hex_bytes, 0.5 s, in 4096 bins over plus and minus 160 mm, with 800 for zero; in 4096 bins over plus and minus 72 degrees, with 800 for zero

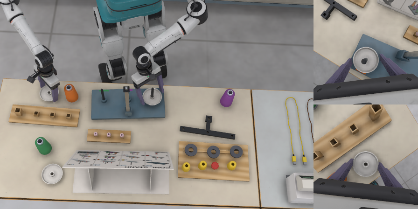R -456 1660 817, -12 99 -11, -68 0 73, 90. L 39 1624 789, 20 94 -28, -81 0 -58, 101. Base. Camera 1677, 3 91 42, 100 -4 0

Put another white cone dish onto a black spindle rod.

88E79465F80080080057A8287BA6C67F87E281535E800800800
